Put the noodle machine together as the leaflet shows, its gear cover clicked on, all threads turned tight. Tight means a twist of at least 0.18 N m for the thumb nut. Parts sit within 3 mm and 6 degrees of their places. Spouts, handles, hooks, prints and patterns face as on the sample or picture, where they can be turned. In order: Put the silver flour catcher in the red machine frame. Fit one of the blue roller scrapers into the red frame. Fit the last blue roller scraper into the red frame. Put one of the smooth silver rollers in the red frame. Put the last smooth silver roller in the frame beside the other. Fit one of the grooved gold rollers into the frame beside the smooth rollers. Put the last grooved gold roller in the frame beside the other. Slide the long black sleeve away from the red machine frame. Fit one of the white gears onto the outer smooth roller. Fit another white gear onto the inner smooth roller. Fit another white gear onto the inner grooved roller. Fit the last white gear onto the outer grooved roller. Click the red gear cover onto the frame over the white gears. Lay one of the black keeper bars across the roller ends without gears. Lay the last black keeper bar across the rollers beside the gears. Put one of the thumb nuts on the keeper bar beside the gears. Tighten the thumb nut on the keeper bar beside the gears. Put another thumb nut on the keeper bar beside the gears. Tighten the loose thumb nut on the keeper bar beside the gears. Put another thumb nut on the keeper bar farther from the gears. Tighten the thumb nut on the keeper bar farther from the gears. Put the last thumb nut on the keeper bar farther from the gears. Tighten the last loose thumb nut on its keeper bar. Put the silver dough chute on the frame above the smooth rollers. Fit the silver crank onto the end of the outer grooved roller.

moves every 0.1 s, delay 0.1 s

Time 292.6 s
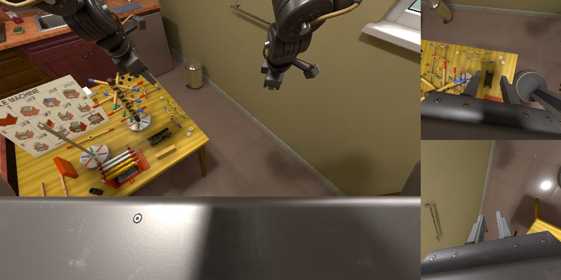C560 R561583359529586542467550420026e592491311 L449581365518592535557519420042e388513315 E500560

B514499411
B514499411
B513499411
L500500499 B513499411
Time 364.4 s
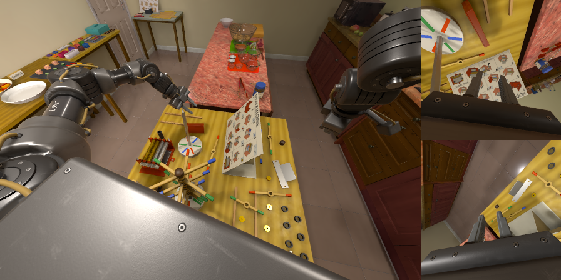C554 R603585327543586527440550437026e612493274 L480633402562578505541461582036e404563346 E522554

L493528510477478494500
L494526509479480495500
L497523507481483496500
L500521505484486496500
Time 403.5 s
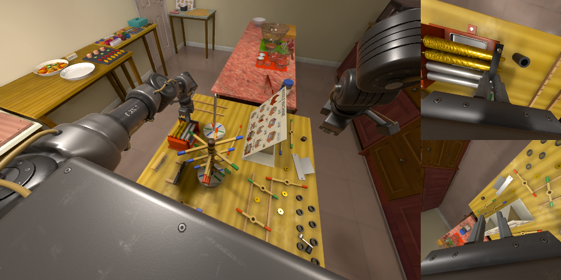C554 R603585327543586527440550437026e612493274 L468664411499600500532500595012e459571353 E522554

L500500500500500500500
hold
hold
hold
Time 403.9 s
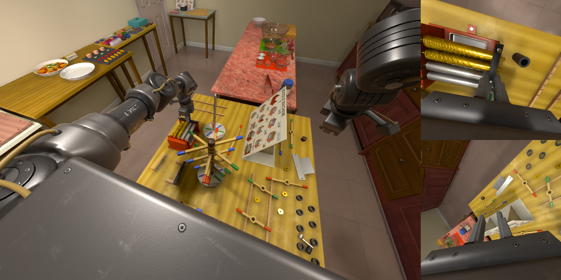C554 R603585327543586527440550437026e612493274 L468664411499600500532500595012e458570353 E522554

L500500500500500500511
hold
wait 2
L500499500
L500492500
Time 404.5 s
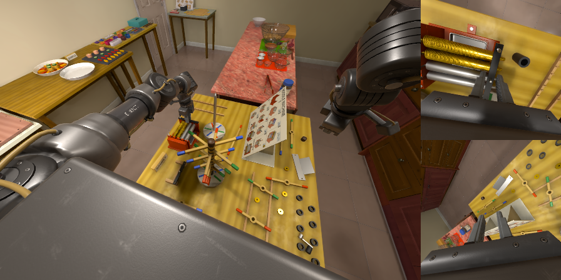C554 R603585327543586527440550437026e612493274 L468664411499600500532500595023e458570353 E522554

L500484499
L500478499
L500479499
L499486500
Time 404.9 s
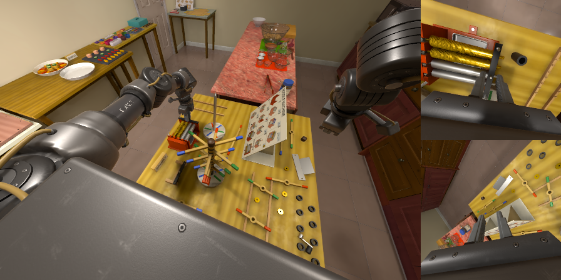C554 R603585327542586527440550437026e611493274 L468660411499600500532500595023e455565354 E522554

hold
hold
hold
L494498489501505500504
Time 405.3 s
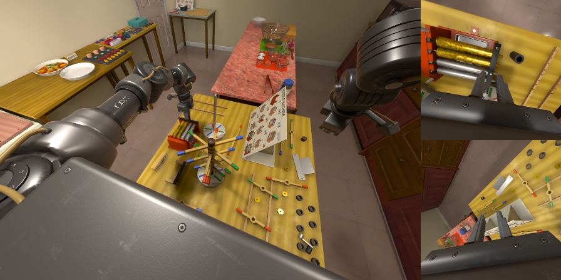C554 R603585327542586527440550437026e612493274 L468656411499600500532500595023e453562355 E522554

L488494477501511500500
L480488465503518499500
L477486457503522499500
L474486451504524499500e425484487
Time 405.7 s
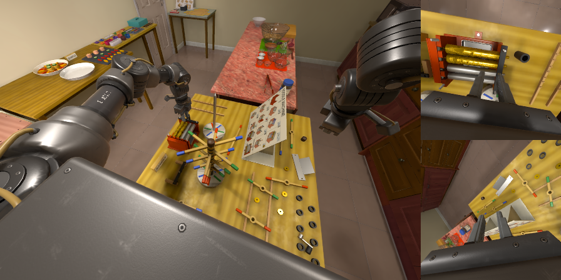C554 R603585327542586527440549437026e611493274 L464654404499600502544499590027e436556355 E522554

L474488448504525499500e431487482
L472492447504525500500
L472495447504526500500
L472500447504526501500
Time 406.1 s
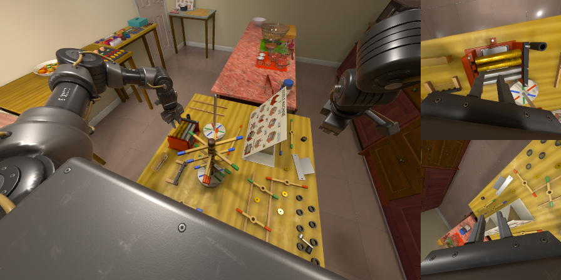C554 R603586327542586527440549437026e612494274 L453650383502600509574493567027e404550347 E522554

L472504447504526501500
L476508446504525502500
L482511445504525502500e468505478
L494511443504525502500e480506485
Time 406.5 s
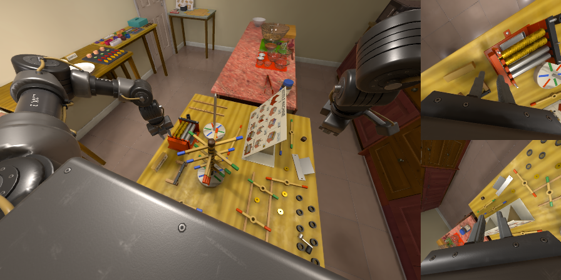C554 R603586327543586527440550437026e612494274 L443651363504599514592491538027e389551338 E522554

L505509443504525502500
L518506446505525503500
L527505449505525503500
L532506454505524503500
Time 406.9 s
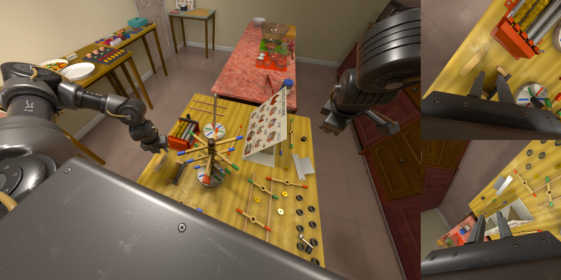C554 R603585327543586527440550437026e612493274 L445654341506598519600493505027e390555339 E522554

L532509460504522504500
L529515469504519503500
L524519478504516503500e543534516
L514521489503511502500e521530503
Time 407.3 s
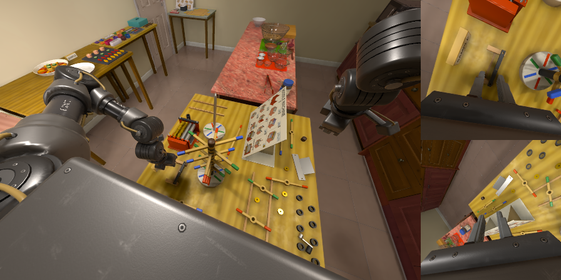C554 R603585327542586527440549437026e611493274 L457659327508597523597498476027e408566348 E522554

L507519497502507501500
L502513501501504501500
hold
hold
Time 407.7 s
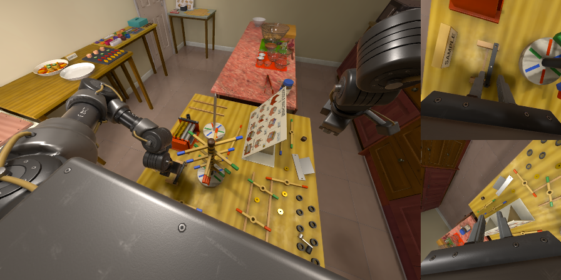C554 R603585327543586527440550437026e612493274 L460665325508597525594500467027e411572347 E522554

hold
hold
hold
L500512503
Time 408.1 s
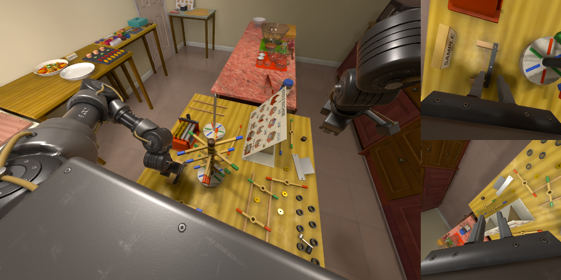C554 R603585327542586527440549437026e611493274 L460665325508597525594501467027e410571347 E522554

L502524507500500499500
L503533509
L504533509
L503529508
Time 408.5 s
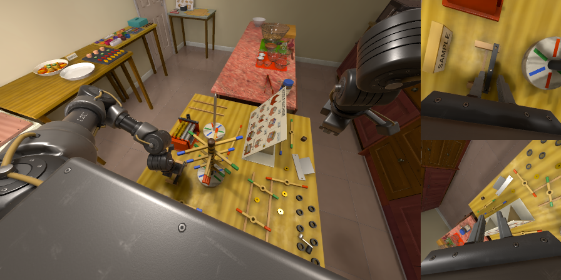C554 R603585327542586527440550437026e612493274 L461674328508597525594500467027e406579343 E522554

L503522506
L502512503
L501505501
hold
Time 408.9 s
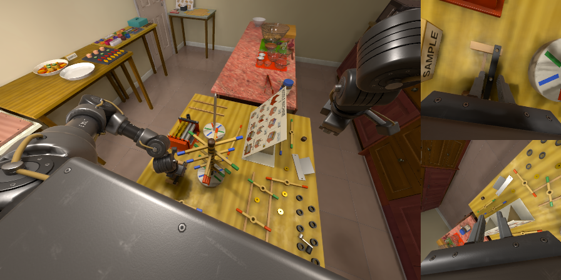C554 R603585327542586527440550437026e612493274 L461682330509597525594500467027e405582341 E522554

hold
hold
L500500499500500500472
hold
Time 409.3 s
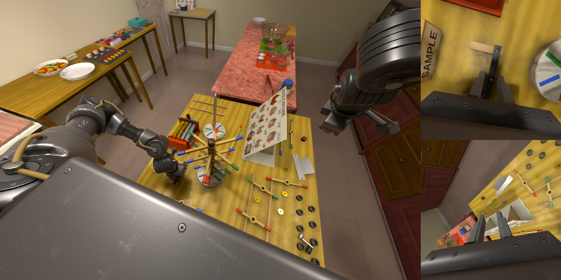C554 R603585327543586527440550437026e612493274 L461682330509597525594500467024e405582341 E522554

hold
hold
L500493500500501500500
L500480501499503500500e501485506
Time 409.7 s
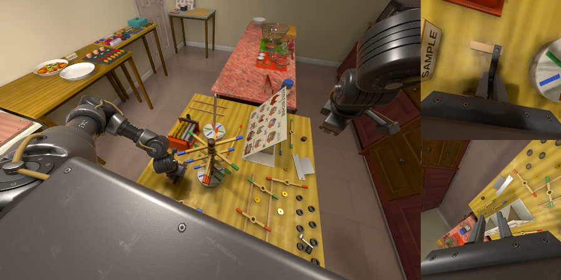C554 R603585327543586527440550437026e612493274 L461681330509597525594500466012e405582341 E522554

L500469506499510501500e497474509
L499464512498520502500
L498465521497529503500
L497467530497534503500
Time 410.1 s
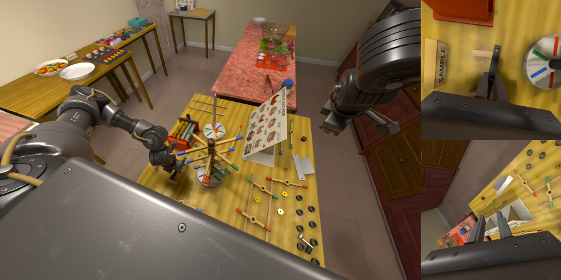C554 R603585327542586527440550437026e611493274 L461669334512597520584501446012e401571343 E522554

L496471536497536502500
L495474538498536501500
L496476539498536500500
L496476540499536500500e493476499
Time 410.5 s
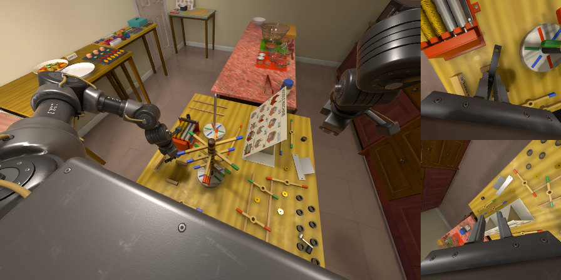C554 R603585327543586527440550437026e612493274 L460658348517598509550500413012e394560341 E522554

L496478542500536499500e500479502
L496480542500536498500e502481503
L495484542500536497500
L495487541500534497500
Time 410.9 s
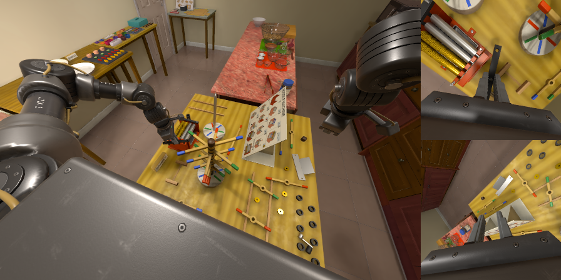C554 R603585327543586527440550437026e612493274 L458651362521598501510499401012e394554341 E522554

L495497535501530496500
L497509526501525496500
L498519515501518497500
L500522507501510499500
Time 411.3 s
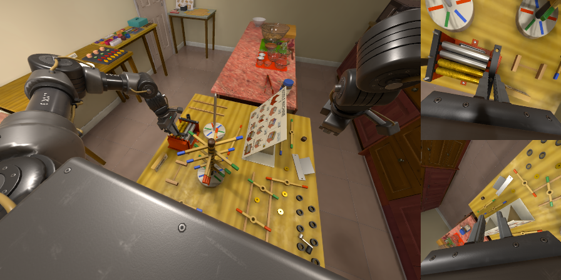C554 R603585327543586527440550437026e612493274 L457652375525596492470499405012e400553345 E522554

L500518501
hold
hold
hold
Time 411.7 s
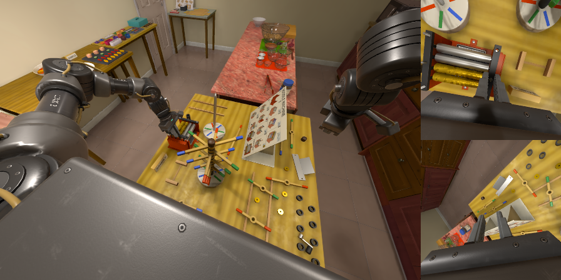C554 R603585327543586527440550437026e612493274 L457657376525597491467500406012e402555346 E522554

L500500500
L500502500
L500504500
L500505500
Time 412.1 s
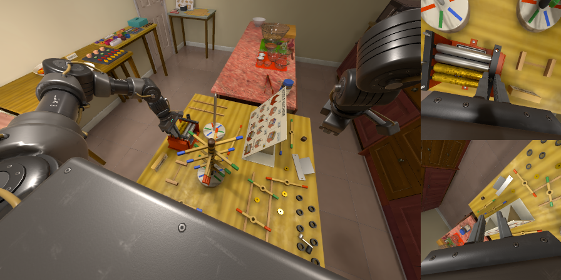C554 R603585327543586527440550437026e612493274 L457658376525597492467500406012e402556346 E522554

L500505500
L500506500
L500506500
L500507500
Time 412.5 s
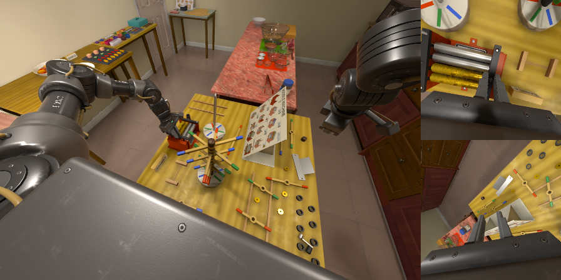C554 R603585327543586527440550437026e612493274 L457660376525597492467500405012e403557346 E522554

L500506500
L500506500
L500506500
L500506499
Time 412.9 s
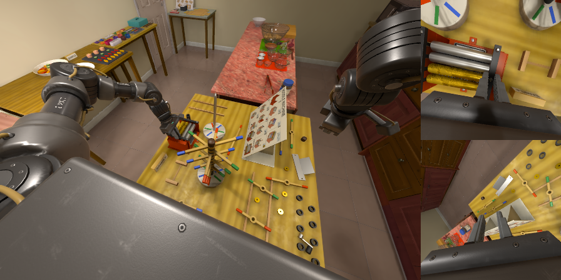C554 R603585327543586527440550437026e612493274 L457662376525597492467500406012e403558346 E522554

L500505499
hold
L500501500
hold
hold
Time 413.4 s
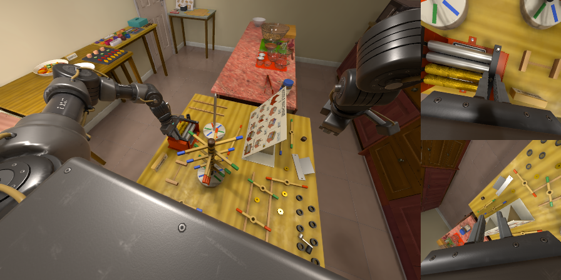C554 R603585327543586527440550437026e612493274 L457664376525597492467500406012e404559346 E522554

L500500500
hold
hold
hold
L500500500500500500511
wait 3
L500498500
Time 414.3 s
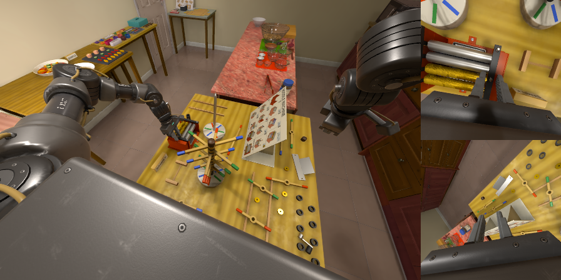C554 R603585327543586527440550437026e612493274 L457664376525597491467500406023e404559346 E522554

L500491500
L500482500
L501478499
L501480500
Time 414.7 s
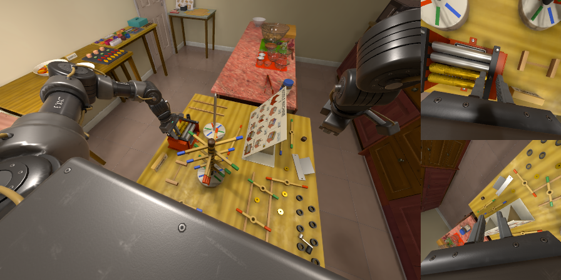C554 R603585327543586527440550437026e612493274 L457658376525597492467500405023e402556346 E522554

L500488499
hold
hold
hold
L506490500502502499500
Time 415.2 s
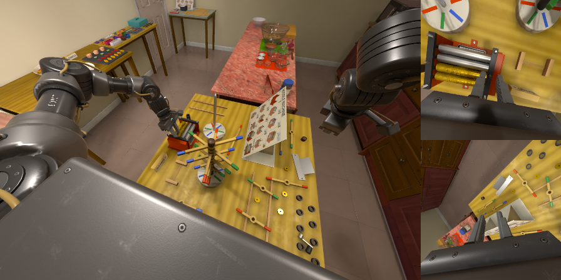C554 R603585327543586527440550437026e612493274 L457655376525597492467500405023e401555346 E522554

L514478499504504499500
L522464499507507499500
L528456499508508499500
L531451499509509499500
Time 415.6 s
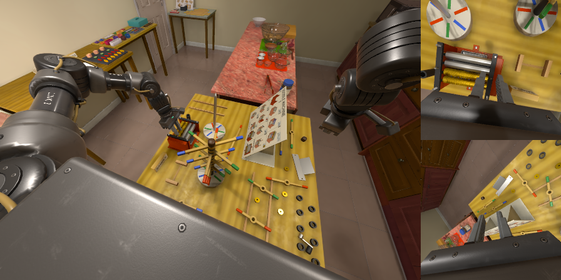C554 R603585327543586527440550437026e612493274 L462646375526597496461506408023e401549346 E522554

L532449499509509498500
L532448499510509499500
L531449499510509499500e512470503
L532449498509509500500
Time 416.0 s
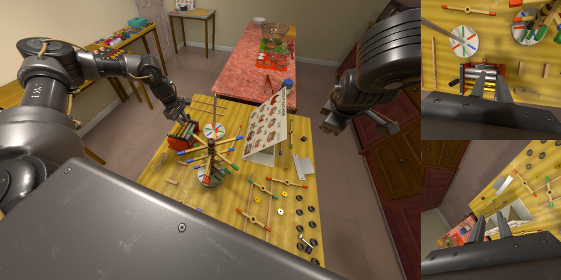C554 R603585327543586527440550437026e612493274 L475626375527596506451519415023e403539347 E522554

L532448499509509500500
L533448499510509500500
L533449499510509500500
L531451498509508500500
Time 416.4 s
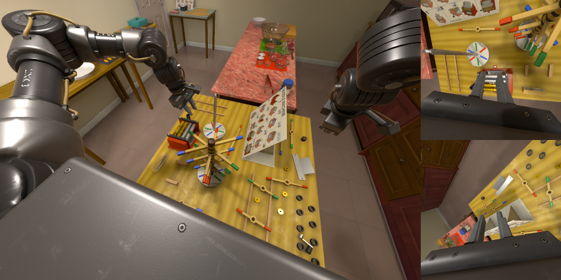C554 R603585327543586527440550437026e611493274 L487606375529595515441529425023e410527348 E522554

L527455499508507501500
L523461499507507501500
L521466499507506501500e518476498
L517473499505505501500e514479497
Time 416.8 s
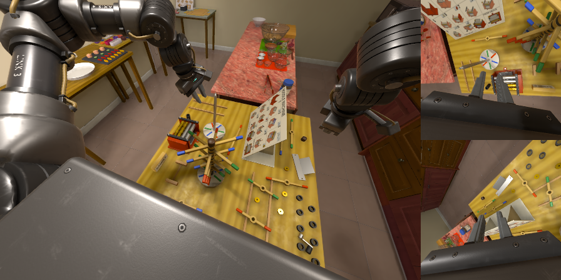C554 R603585327543586527440550437026e611493274 L497590374530593522434536434023e418517347 E522554

L513480500504503500500
L507489500502502500500
hold
hold
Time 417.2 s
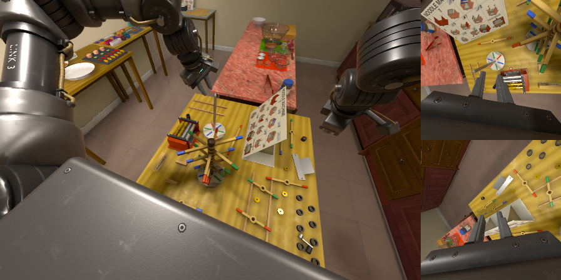C554 R603585327542586527440550437026e611493274 L501583374530592525432539439023e420513347 E522554

hold
hold
B500500499
B500500493
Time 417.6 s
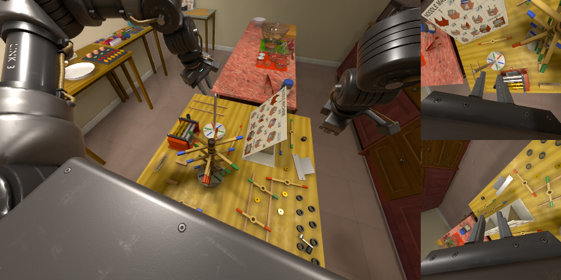C554 R603585327543586527440550437026e612493274 L501583374530592525431539439023e421513347 E522554

B500500480
R501500499 B500500465
L503499499 B500500451
B500500440
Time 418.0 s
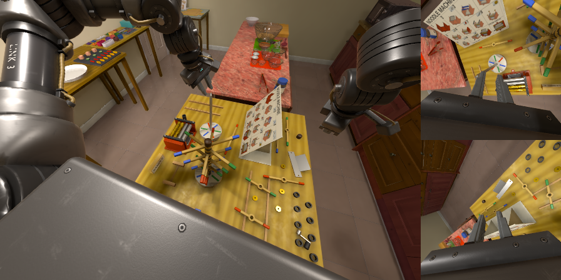C554 R603585326543586527440550437026e614493271 L502583374531592525431539439023e424513348 E522554

R504500498 L504499499 B500500431
B500500425
L501500499 B499500423
B499500423
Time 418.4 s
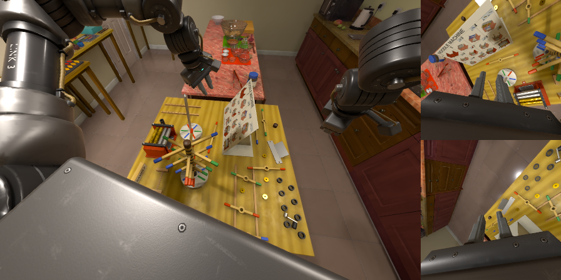C554 R603585326542586527440549437026e613493270 L502583374530592525431539439023e424513349 E522554

B499500425
B499500431
B499500440
R499500500 B499500451
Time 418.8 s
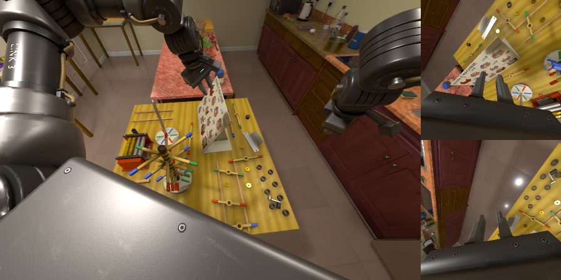C554 R603585326542586527440549437026e613493271 L502583374530592525431539439023e424513348 E522554

L498499500 B499500464
R497500501 L497499500 B499500479
L496500500
R497499501 L496500500
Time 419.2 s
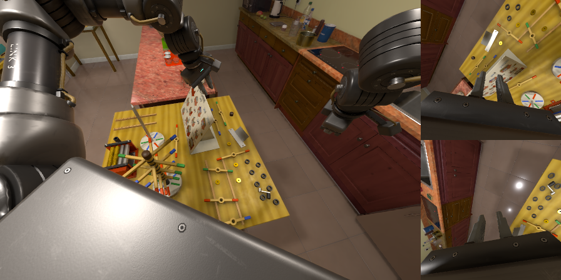C554 R603585326542586527440549437026e611493274 L502582374530592525431539439023e421513347 E522554

hold
hold
L501500500
hold
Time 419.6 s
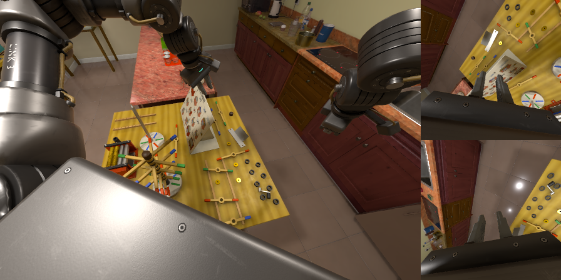C554 R603585326543586527440550437026e612493274 L501583374530592525431539439023e421513346 E522554

hold
hold
hold
L505511496498496500514
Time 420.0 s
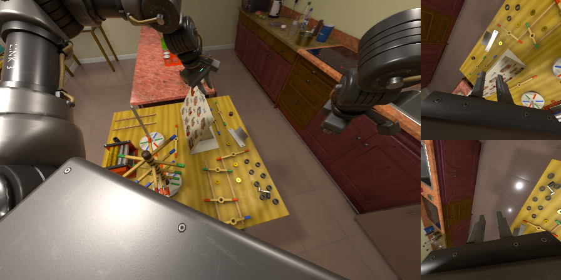C554 R603585327542586527440550437026e612493274 L501583374530592525431539439023e421513347 E522554

L512523490496492500500
L520537484493488501500
L525544482492485501500
L527550480491483502500
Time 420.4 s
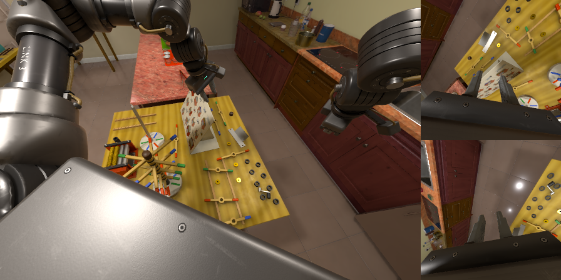C554 R603585327543586527440550437026e612493274 L506592370527594522439535429037e430518351 E522554

L527552479491482502500
L527552478491481502500
L527552477491481502500e546529507
L527552478492481502500
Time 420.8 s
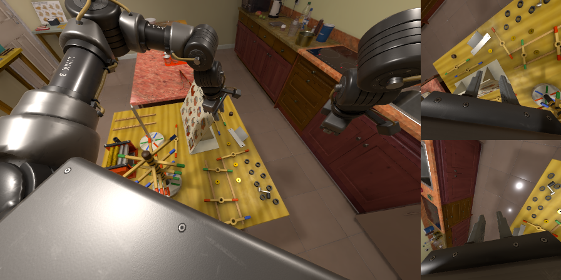C554 R603585326543586527440550437026e612493274 L517612362520597517457524413037e448529355 E522554

L527552478493482502500
L527552478493482503500
L527552478493481503500
L526552479493481503500
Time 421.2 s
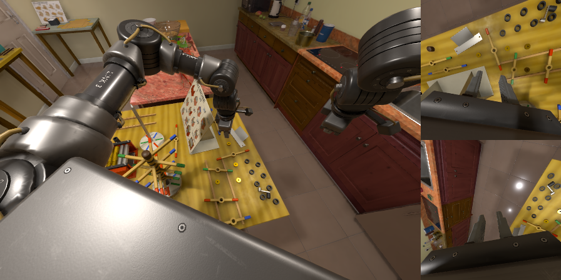C554 R603585327543586527440550437026e612493274 L526630355513598511477514404037e461539355 E522554

L525552480494481503500
L523551481494482504500
L520548483495483504500
L516543486496485504500
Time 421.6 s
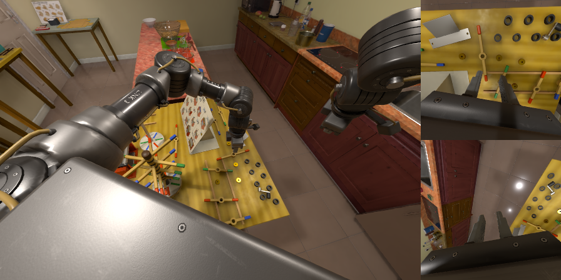C554 R603585327543586527440550437026e612493274 L537653346505600504504504400037e480559349 E522554

L512538490497488503500
L507531494498491502500
L503524497499494501500
L501513499
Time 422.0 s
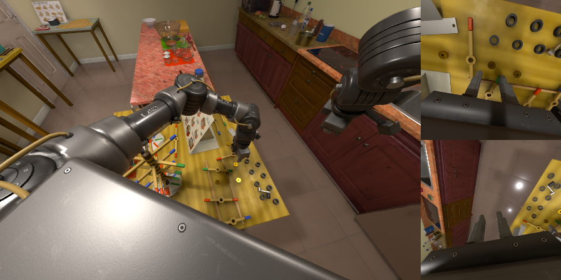C554 R603585327542586527440550437026e611493274 L541667342501600500520500402037e487569344 E522554

L500505500500499500500
hold
hold
L499512499
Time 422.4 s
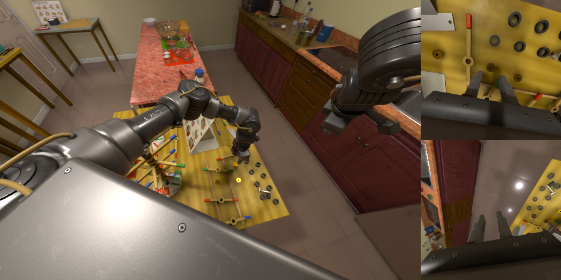C554 R603585327543586527440550437026e612493274 L541669342501600500522500402037e488570343 E522554

L499524499
L499534499
L500533500500499500500
L499530500
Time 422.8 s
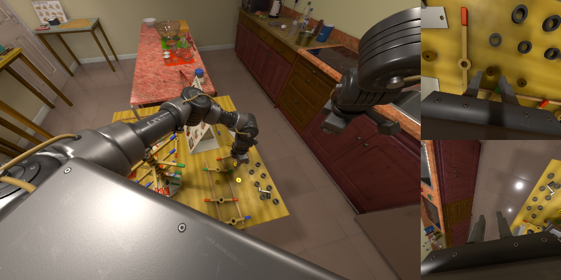C554 R603585326542586527440550437026e612493274 L541680342500600500522500402037e489578340 E522554

L499523500
L500513500501500500500
hold
hold
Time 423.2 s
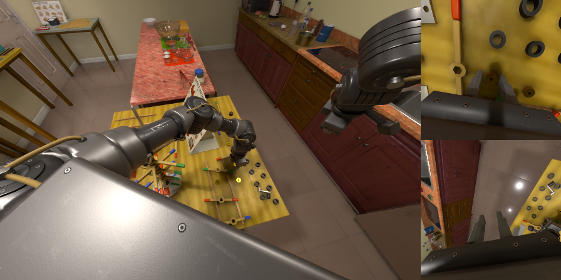C554 R603585327542586527440550437026e612493274 L541686342500600500522500403037e491582337 E522554

hold
L500500500500500500462
hold
hold
hold
